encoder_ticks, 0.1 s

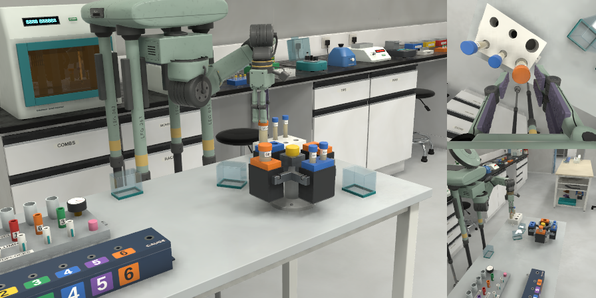R joints -106 103 58 140 56 99 -71, 445 131 940, 0 0 -100, 50 -87 0, 43. Torso joints 592. Base. Camera 1645 -842 1302, -79 54 -29, 57 82 -4
843,3224,2706,3646,2689,3171,1242,43,592,0,0,2048

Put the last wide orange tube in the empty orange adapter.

840,3214,2730,3663,2714,3158,1239,43,592,0,0,2048
